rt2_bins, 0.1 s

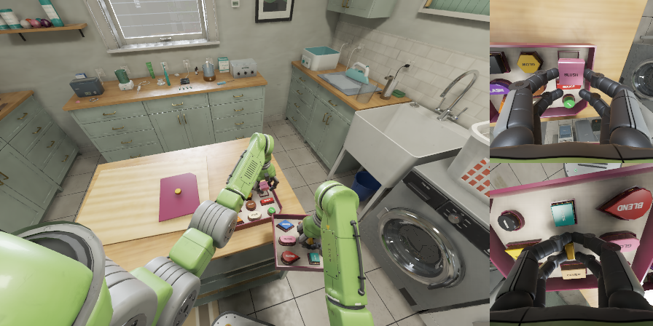R 419 -140 117, 0 0 -100, -12 99 0, 0, tips 19 -6 143, 18 6 144, -18 12 146, -18 -13 146. L 630 52 84, 4 -11 -99, 50 -86 12, 34, tips 18 25 147, 18 -26 147, -18 -21 146, -18 21 146. Base. Head 15 45. Camera 130 3 747, 67 19 -71, 26 -97 -1

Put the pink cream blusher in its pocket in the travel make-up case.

0 128 128 128 128 128 128 255 128 128 128 128 128 128 128 128 128 128 128 128 128 128 123 128 128 128 218 128 126 127 128 131 126 128 131 126 128 125 126 128 128 128 128 128
